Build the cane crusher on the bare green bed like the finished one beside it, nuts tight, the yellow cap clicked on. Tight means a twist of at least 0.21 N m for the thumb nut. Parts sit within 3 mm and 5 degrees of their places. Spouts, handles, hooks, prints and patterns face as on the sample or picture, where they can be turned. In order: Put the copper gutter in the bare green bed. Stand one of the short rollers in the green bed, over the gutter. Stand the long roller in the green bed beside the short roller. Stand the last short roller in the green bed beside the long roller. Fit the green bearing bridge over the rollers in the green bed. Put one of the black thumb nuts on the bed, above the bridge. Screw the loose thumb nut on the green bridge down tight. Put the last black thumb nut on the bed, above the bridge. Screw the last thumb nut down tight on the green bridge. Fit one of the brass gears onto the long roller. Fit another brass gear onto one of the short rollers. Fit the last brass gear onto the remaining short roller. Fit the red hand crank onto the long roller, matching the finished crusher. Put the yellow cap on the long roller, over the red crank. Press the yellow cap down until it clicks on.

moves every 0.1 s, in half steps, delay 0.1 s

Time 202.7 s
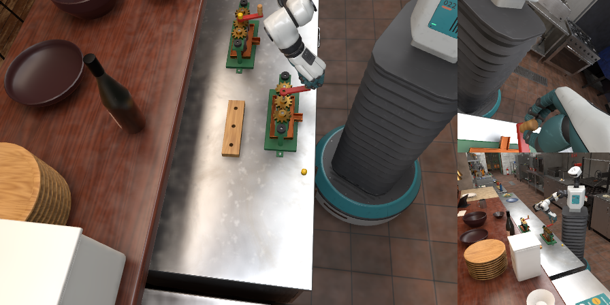C564 R538720413495600500588504453009t515532624i525558626m505554624r490543556l478542551e533699493

hold
hold
hold
R502498496500502498500
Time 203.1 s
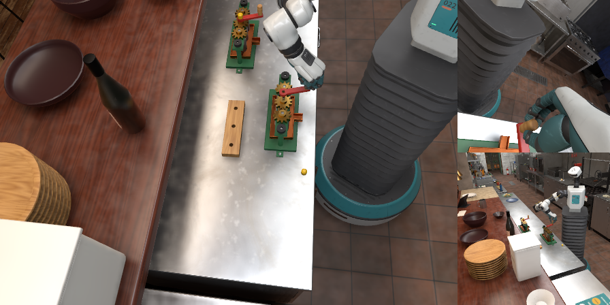C564 R538720413495600500588504453009t515532624i525558626m505554624r490543556l478542551e533700492

R502500496500504496500
R501502494497508494500
R501504494497508494500
R502508496i496483492m501496498
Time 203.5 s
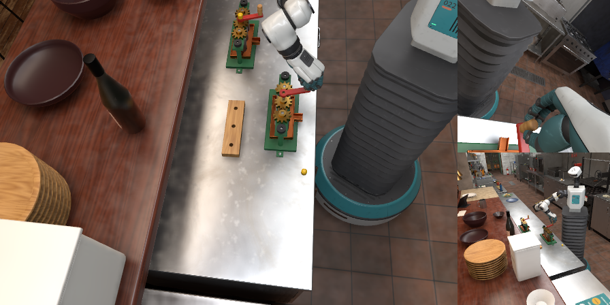C564 R538721412499600499586501449009t515532624i525558626m505554624r490543556l478542551e533699494

R502512498500502498500
R502516498
R502516498
hold
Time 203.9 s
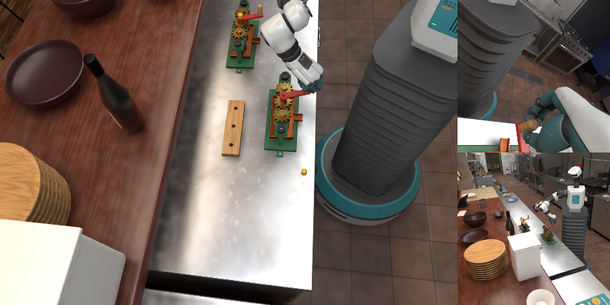C564 R538724412500600499586500448009t515532624i525557625m507555624r490543556l478542551e535701494

R502502498
hold
hold
hold
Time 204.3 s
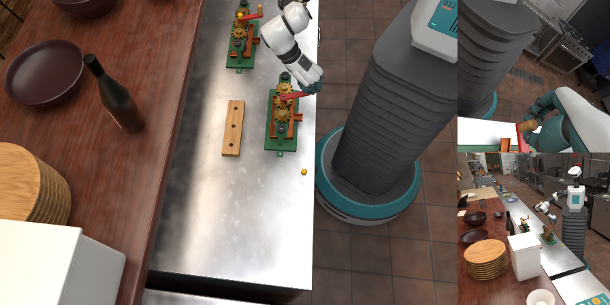C564 R538725412500600499586500448009t515532624i525557625m507555624r490543556l478542551e535701494

R502498498498500500500t505522492i495482493
R502498500496498500500
R502500502494498503500
R502502504494498503500
R502504504494498503500
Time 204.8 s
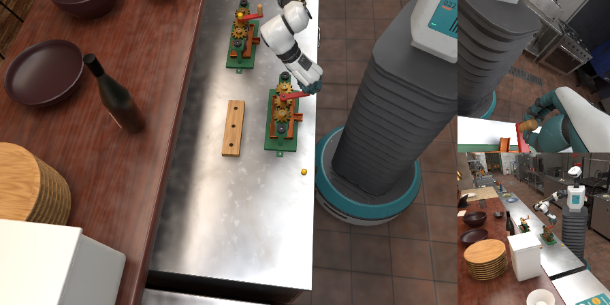C564 R538726412499600496586499449009t516532624i526557626m507555624r490543556l478542551e534697498

R502504502
R502502498
hold
hold
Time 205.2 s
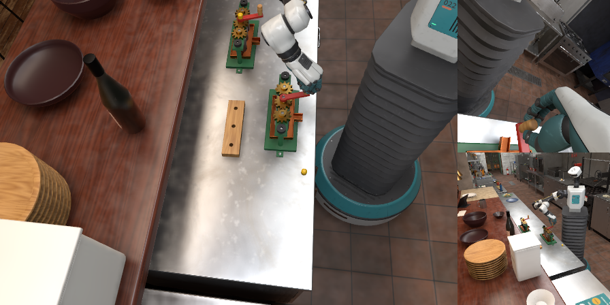C564 R538727413498600494587499450009t516532624i526557626m507555624r490543556l478542551e534695500

R502498498
hold
R502496498
R502492496504500500500
Rt505522492i494482492m499496499
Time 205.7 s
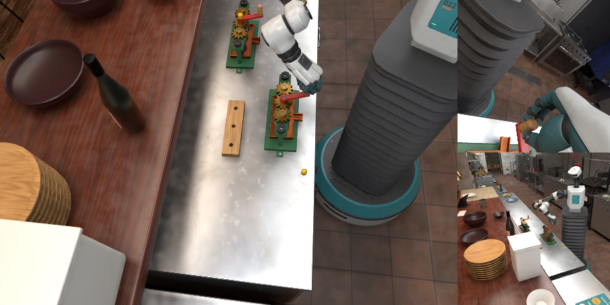C564 R538726413498600495586499450009t516532624i526557626m507555624r490543556l478542551e534696499

R502498496
R502502498
hold
hold
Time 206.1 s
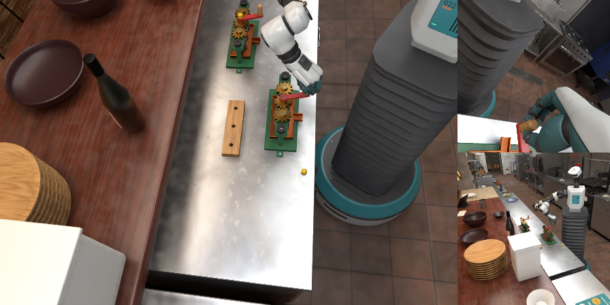C564 R538727412499600496587499450009t516532624i524558626m506555625r490543556l478542551e535698498

hold
Rt503511497i498491497m500498499
Rt501500500i500499500m500499500
Rt500498500i500502500m500502500
Rt500496500i500504500m500505500
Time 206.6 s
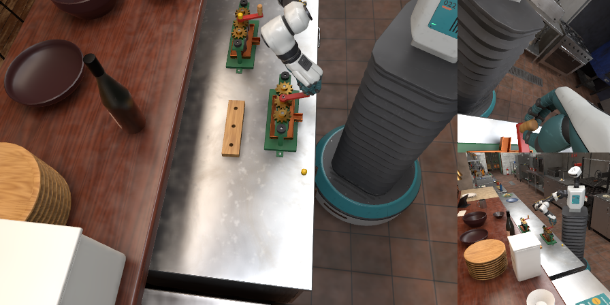C564 R538727413499600496587499450012t516531624i525559626m506555625r490543556l478542551e535698498

Rt500492500i499511499m500514500r500499502l500499501
Ri500510499r500497503l501498505
Rt500498500i499507499m500508500r500499505l500499503
Ri499501500r500499503l501498504
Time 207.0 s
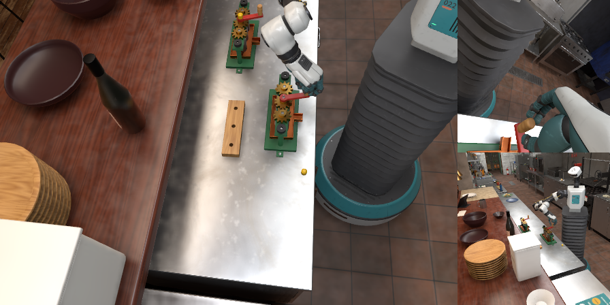C564 R538727413498600496586499450030t516523624i524569625m506568625r490541558l478540554e535698498

Ri499498500l501498503
Ri500498500m501500500r500499505
Rl500500502
Rr500500504
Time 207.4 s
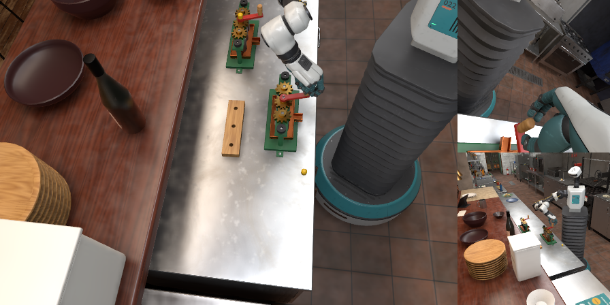C564 R538727413498600496586499450029t516525624i524569625m506569625r490540563l479538557e535698498

Rl500500501
R502496498l500500501
R502488498
R502478496500502498500
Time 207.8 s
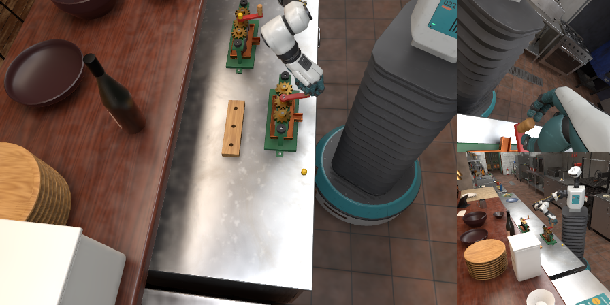C564 R538726413498600496586499450029t516525624i524569625m507569625r490540566l478539559e534697498

R495468492498506498500
R486464485496512496500t499498500i500502500m500502500l501500501
R475472476493520493500
R464486468491530491500
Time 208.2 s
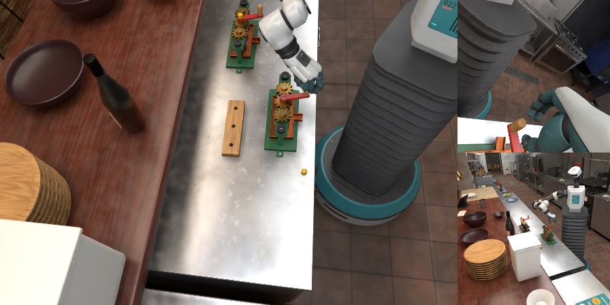C564 R535720410501600493582495443032t515524624i524570625m507570625r490540566l479539560e532692498

R458496464489534489500
R456498462487536489500
R456498462487538489500
R458498462487538491500
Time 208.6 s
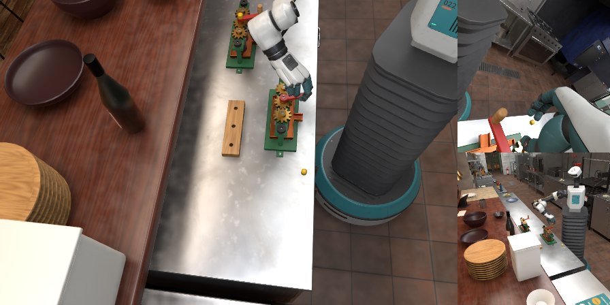C564 R526720403506599484565484426033t515523624i524571625m507571625r490540566l479539560e532692499

R460498464487536491500
R462498464487536491500
R464498466489538493500
R464498468489540493500
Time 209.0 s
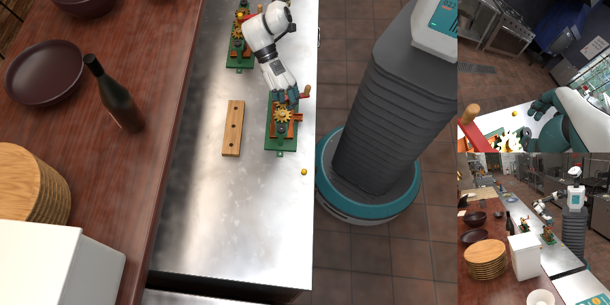C564 R518720396507596475543474414033t515523624i524571625m507571625r490540566l479539560e533693500

R469498469491540495500
R471498471493538495500
R475498471494538497500
R477496472494540499500
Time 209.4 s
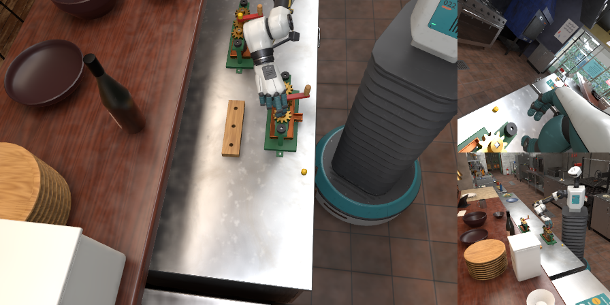C564 R511720390503595468518468407033t515523624i524571625m507571625r490540566l479539560e536698499

R479496476496540500500
R482496478498540500500
R484498478498540500500
R484498478498540500500
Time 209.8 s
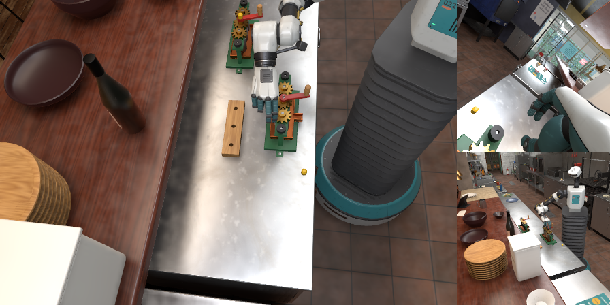C564 R507720386494594467492466406033t515523624i524571625m507571625r490540566l479539560e541710493

R486496479500540500500
R486496481500538500500
R488496483500534500500
R491498487500530500500
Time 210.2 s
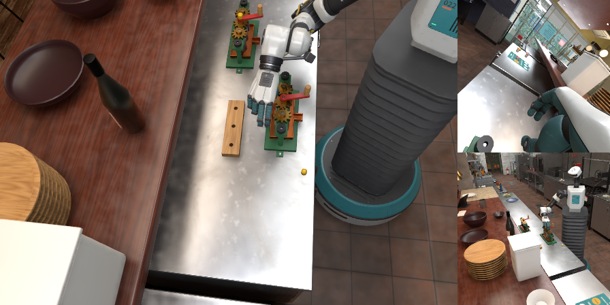C564 R503720383487594468468466412033t515523624i524571625m507571625r490540566l479539560e549725479

R495498490502520502500
R497498494502512502500
hold
R502498498500502500500
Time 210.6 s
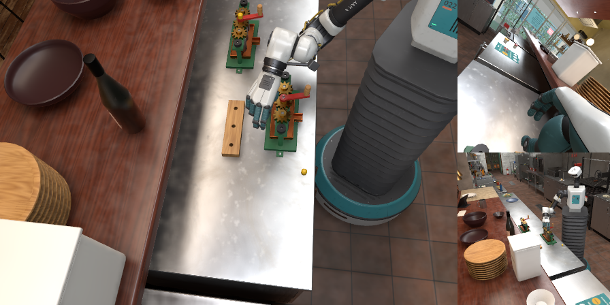C564 R502720381483594470459466415033t515523624i524571625m507571625r490540566l479539560e554730471

hold
hold
hold
B496504500
B490512501
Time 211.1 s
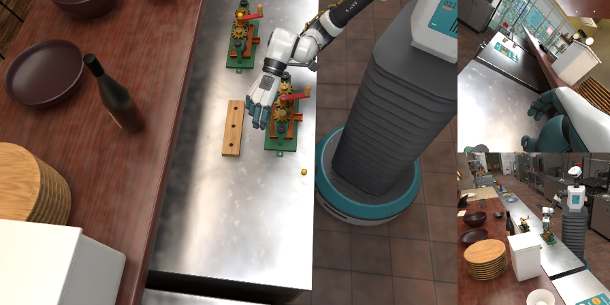C564 R502720381483594470458466416033t515523624i524571625m507571625r490540566l479539560e555730470

B482521502
B476528503
B470534503
B467538503
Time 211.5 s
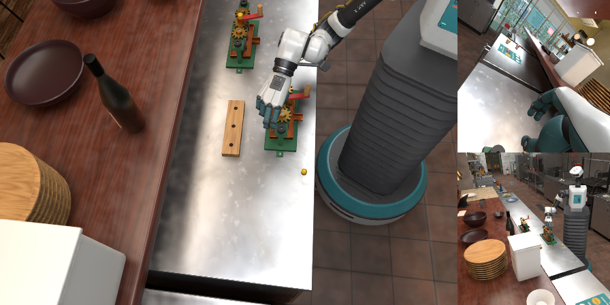C564 R516720381484594470459466415033t515523624i524571625m507571625r490540566l479539560e570731469

B464540503
R498498500 B464540504
B466539504
B469536503
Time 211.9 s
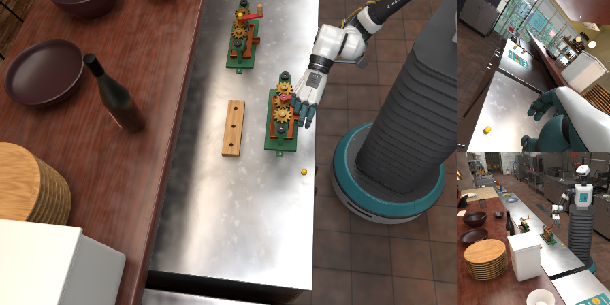C564 R540720381484594470460466415033t515523624i524571625m507571625r490540566l479539560e592730470

B473531502
B479524502
B486517502
B493509501
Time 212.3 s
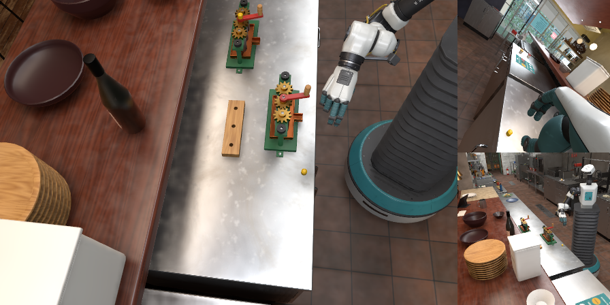C564 R557719381484594470461466415033t515523624i524571625m507571625r490540566l479539560e606730471

hold
hold
hold
hold
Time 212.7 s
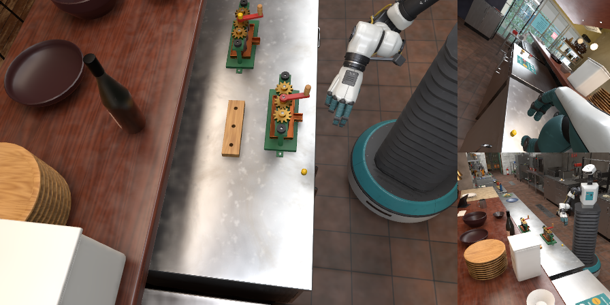C564 R557720380484594470461466415033t515523624i524571625m507571625r490540566l479539560e607730471

hold
hold
hold
hold
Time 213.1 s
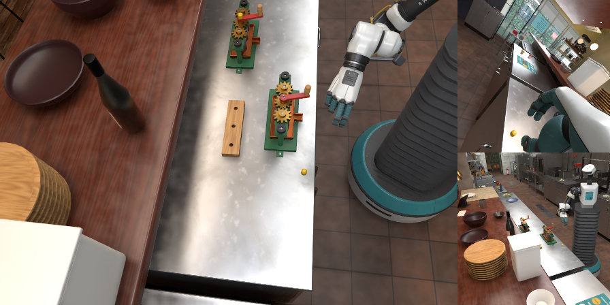C564 R558720380484594470461466415033t515523624i524571625m507571625r490540566l479539560e607730470

hold
hold
R502500496502504500500
R497506492502508498500
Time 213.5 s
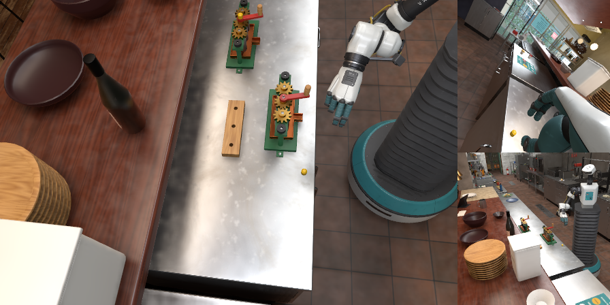C564 R558720380484594470461466415033t515523624i524571625m507571625r490540566l479539560e607731470

R490514485504514498500
R484524482506522495500
R477534476507530493500
R473540471509534493500
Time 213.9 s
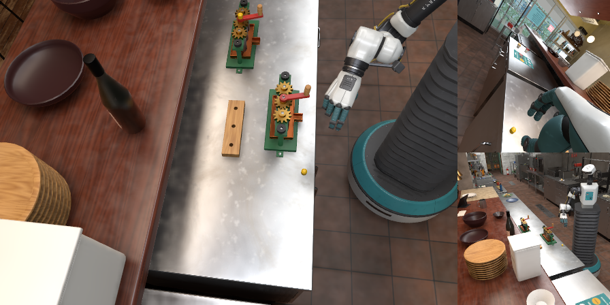C564 R555724378484595475450470419033t515523624i524571625m507571625r490540566l479539560e614735457

R473546469509538491500
R473546469509538491500
R471546469509538491500
R471544469509538491500
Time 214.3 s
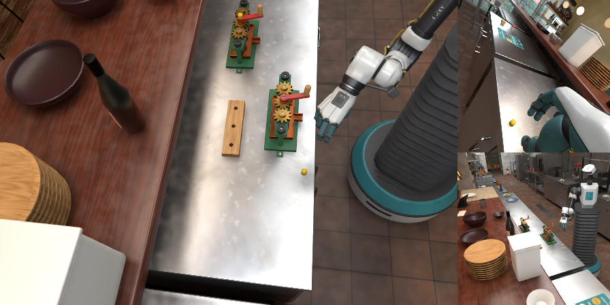C564 R549734372485598484429478433033t515523624i524571625m507571625r490540566l479539560e621735440

R471544471509540491500
R469544471507540491500
R469546469507540489500
R469546469507538489500
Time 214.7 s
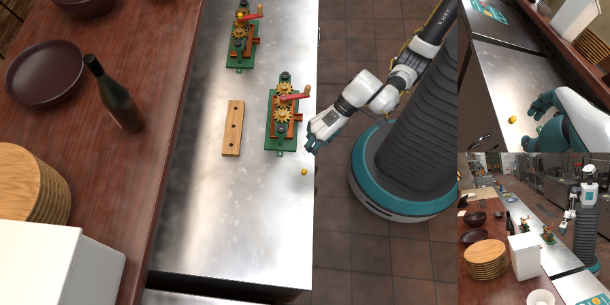C564 R542743367490599493413488453033t515523624i524571625m507571625r490540566l479539560e622731428

R469544471505538489500
R471542473503538490500
R475538476503534490500
R480534482503526494500
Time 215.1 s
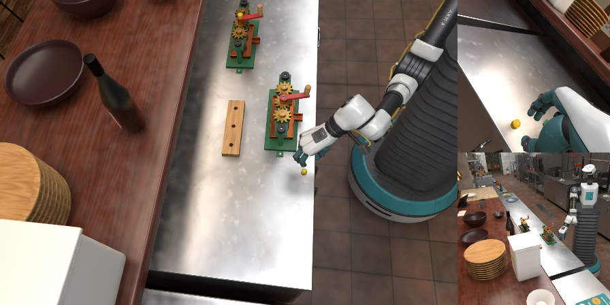C564 R536753361497600498403497477033t515523624i524571625m507571625r490540566l479539560e619724419

R489528489502516496500
R495522494500508498500
R502510498
hold
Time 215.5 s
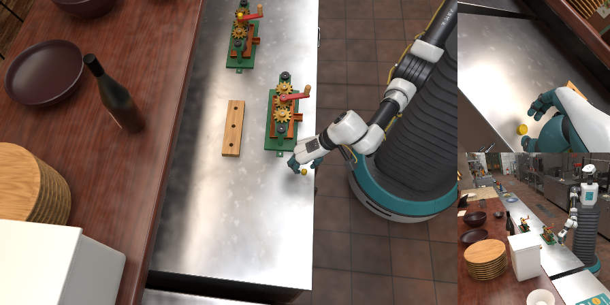C564 R534759359500600500401500487033t515523624i524571625m507571625r490540566l479539560e617721416

hold
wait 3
R502496502
R502496504
hold
